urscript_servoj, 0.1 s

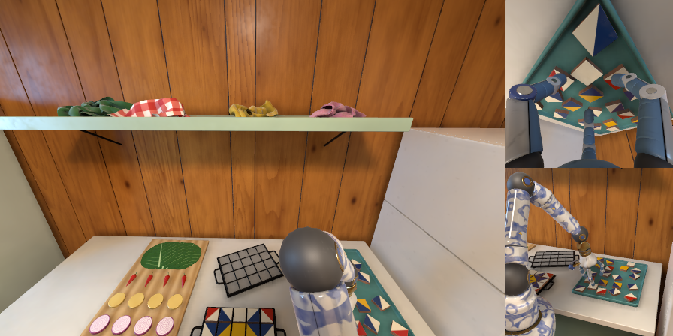R joints -28 34 -50 123 42 26 -68, 472 -142 64, 19 -19 -96, 95 30 12, 76, tips 0 -46 147, 40 23 146, -39 23 146. Torso joints 503. Base. Camera 33 155 768, 93 3 -35, 4 -100 0
servoj([-0.4803, 0.5877, -0.8753, 2.1466, 0.7366, 0.4497, -1.1872])
rq_move(119)
set_thumb([0.000, -0.046, 0.147])
set_index([0.040, 0.023, 0.146])
set_middle([-0.039, 0.023, 0.146])
set_torso([0.503])
set_base([0.000, 0.000, 0.0000])

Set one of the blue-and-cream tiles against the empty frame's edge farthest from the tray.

servoj([-0.5915, 0.6948, -0.9820, 2.0884, 0.7453, 0.5382, -0.9767])
set_thumb([0.000, -0.045, 0.147])
set_middle([-0.040, 0.023, 0.146])
set_base([0.000, 0.000, 0.0001])
